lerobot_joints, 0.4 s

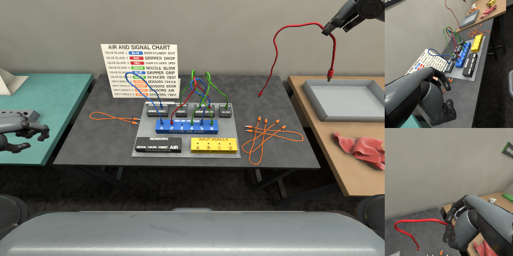R joints 56 98 -44 113 69 -72 92, 613 -404 486, 27 23 -94, 67 -74 1, 0, tips 18 36 108, 24 52 110, 6 45 63, -14 43 56. L joints 57 140 -82 125 151 -44 -71, 331 473 306, 0 1 -100, -76 65 1, 10, tips 18 -28 107, 26 -65 109, 6 -44 75, -13 -40 67. Torso joints 773. Base. Head 0 57. Camera 120 0 714, 54 0 -84, 0 -100 0
{"right_j1.pos": 56.5, "right_j2.pos": 97.9, "right_j3.pos": -44.1, "right_j4.pos": 113.0, "right_j5.pos": 69.2, "right_j6.pos": -71.9, "right_j7.pos": 92.0, "right_grip.pos": 0, "right_thumb_x.pos": 17.6, "right_thumb_y.pos": 35.6, "right_thumb_z.pos": 108.0, "right_index_x.pos": 24.3, "right_index_y.pos": 51.7, "right_index_z.pos": 109.6, "right_middle_x.pos": 5.6, "right_middle_y.pos": 45.2, "right_middle_z.pos": 63.3, "right_ring_x.pos": -13.5, "right_ring_y.pos": 42.6, "right_ring_z.pos": 56.2, "left_j1.pos": 56.6, "left_j2.pos": 140.4, "left_j3.pos": -81.8, "left_j4.pos": 124.9, "left_j5.pos": 151.4, "left_j6.pos": -43.8, "left_j7.pos": -70.6, "left_grip.pos": 10, "left_thumb_x.pos": 17.5, "left_thumb_y.pos": -27.9, "left_thumb_z.pos": 107.4, "left_index_x.pos": 25.6, "left_index_y.pos": -64.5, "left_index_z.pos": 108.8, "left_middle_x.pos": 5.6, "left_middle_y.pos": -44.2, "left_middle_z.pos": 75.3, "left_ring_x.pos": -13.1, "left_ring_y.pos": -40.2, "left_ring_z.pos": 67.1, "t1.pos": 772.9, "forward.pos": 0.0, "left.pos": 0.0, "turn_left.pos": 0.0, "pan.pos": 0.0, "tilt.pos": 57.3}

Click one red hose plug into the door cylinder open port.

{"right_j1.pos": 56.5, "right_j2.pos": 97.9, "right_j3.pos": -44.1, "right_j4.pos": 113.0, "right_j5.pos": 69.2, "right_j6.pos": -71.9, "right_j7.pos": 92.0, "right_grip.pos": 0, "right_thumb_x.pos": 18.6, "right_thumb_y.pos": 42.7, "right_thumb_z.pos": 104.1, "right_index_x.pos": 23.4, "right_index_y.pos": 45.1, "right_index_z.pos": 105.7, "right_middle_x.pos": 5.6, "right_middle_y.pos": 45.2, "right_middle_z.pos": 63.2, "right_ring_x.pos": -13.4, "right_ring_y.pos": 42.1, "right_ring_z.pos": 56.7, "left_j1.pos": 56.6, "left_j2.pos": 140.4, "left_j3.pos": -81.9, "left_j4.pos": 124.9, "left_j5.pos": 151.4, "left_j6.pos": -43.8, "left_j7.pos": -70.7, "left_grip.pos": 10, "left_thumb_x.pos": 16.7, "left_thumb_y.pos": -27.8, "left_thumb_z.pos": 107.3, "left_index_x.pos": 25.3, "left_index_y.pos": -64.6, "left_index_z.pos": 108.7, "left_middle_x.pos": 5.6, "left_middle_y.pos": -44.2, "left_middle_z.pos": 75.4, "left_ring_x.pos": -13.2, "left_ring_y.pos": -40.2, "left_ring_z.pos": 67.2, "t1.pos": 772.9, "forward.pos": 0.0, "left.pos": 0.0, "turn_left.pos": 0.0, "pan.pos": 0.0, "tilt.pos": 57.2}
